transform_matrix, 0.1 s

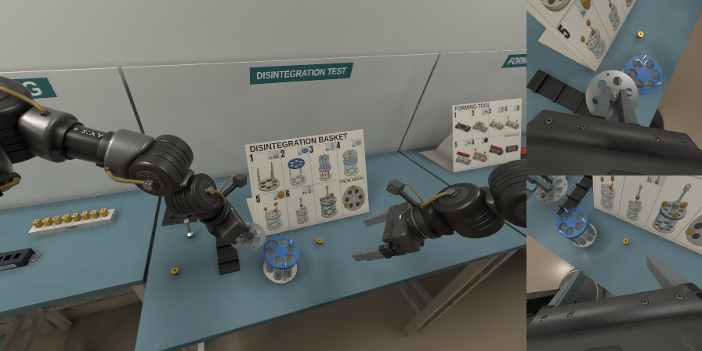R 495 -210 146, 28 55 -79, 89 -46 0, 110. L 497 80 135, 31 -42 -85, -80 -60 0, 15. Base. Camera 137 7 585, 80 7 -59, 9 -100 0
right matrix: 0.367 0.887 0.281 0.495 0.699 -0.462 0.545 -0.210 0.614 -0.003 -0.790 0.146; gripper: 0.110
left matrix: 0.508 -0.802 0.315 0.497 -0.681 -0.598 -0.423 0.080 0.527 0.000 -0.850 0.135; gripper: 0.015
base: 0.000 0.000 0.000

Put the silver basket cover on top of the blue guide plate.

right matrix: 0.367 0.887 0.281 0.495 0.699 -0.462 0.546 -0.210 0.614 -0.004 -0.789 0.146
left matrix: 0.405 -0.880 0.250 0.489 -0.743 -0.476 -0.471 0.025 0.533 0.005 -0.846 0.135; gripper: 0.000
